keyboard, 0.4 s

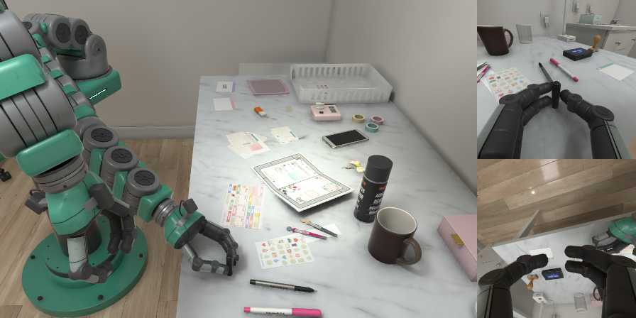R -176 425 341, 27 96 -9, 17 4 98, 22, tips 0 -20 130, 12 19 130, -12 19 130. L -21 583 467, 78 31 -54, -57 0 -82, 12, tips 0 14 146, 12 -15 147, -12 -15 147. Camera 1364, 0 58 82, 100 -1 0

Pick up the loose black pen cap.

L> x12 thumb 0 -8 -4 index 0 7 -2 middle 0 6 -2
